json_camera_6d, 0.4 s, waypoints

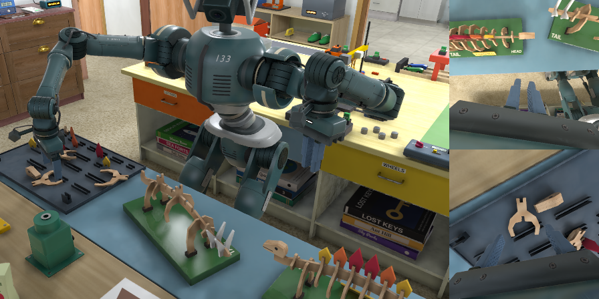R -526 54 1291, -10 81 57, -64 -50 59, 80. L 186 30 912, -3 88 48, -61 -40 69, 15. Base. Camera 745, 3 -87 -49
{"right": {"position": [-0.526, 0.054, 1.291], "rotation": [-0.765, 0.301, -0.570, -0.636, -0.496, 0.591], "gripper": 0.080}, "left": {"position": [0.186, 0.030, 0.912], "rotation": [-0.795, 0.271, -0.542, -0.605, -0.399, 0.689], "gripper": 0.015}, "base": [0.000, 0.000, 0.000]}

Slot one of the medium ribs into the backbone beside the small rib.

{"right": {"position": [-0.532, 0.081, 1.307], "rotation": [-0.765, 0.296, -0.572, -0.636, -0.492, 0.595], "gripper": 0.080}, "left": {"position": [0.186, 0.031, 0.912], "rotation": [-0.795, 0.271, -0.542, -0.605, -0.399, 0.689], "gripper": 0.015}, "base": [0.000, 0.000, 0.000]}
